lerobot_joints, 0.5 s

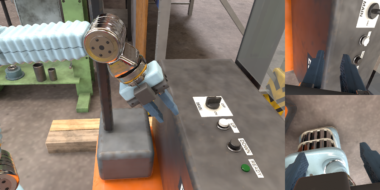R joints -22 10 2 69 -20 109 19, 424 -203 915, 0 0 -100, 0 -100 0, 94. L joints 76 -15 42 82 -11 63 -82, 416 524 919, 44 39 -81, 59 55 59, 30. Torso joints 239. Camera 623 171 1267, -50 63 -60, 77 64 3
{"right_j1.pos": -21.9, "right_j2.pos": 9.5, "right_j3.pos": 2.0, "right_j4.pos": 68.7, "right_j5.pos": -19.7, "right_j6.pos": 109.1, "right_j7.pos": 18.6, "right_grip.pos": 100, "left_j1.pos": 75.6, "left_j2.pos": -15.2, "left_j3.pos": 41.9, "left_j4.pos": 81.7, "left_j5.pos": -10.9, "left_j6.pos": 62.5, "left_j7.pos": -81.9, "left_grip.pos": 32, "t1.pos": 238.8}

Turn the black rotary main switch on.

{"right_j1.pos": -21.9, "right_j2.pos": 9.5, "right_j3.pos": 2.0, "right_j4.pos": 68.7, "right_j5.pos": -19.7, "right_j6.pos": 109.1, "right_j7.pos": 18.6, "right_grip.pos": 100, "left_j1.pos": 71.0, "left_j2.pos": 9.2, "left_j3.pos": 51.0, "left_j4.pos": 53.7, "left_j5.pos": -33.1, "left_j6.pos": 73.8, "left_j7.pos": -81.4, "left_grip.pos": 32, "t1.pos": 238.8}
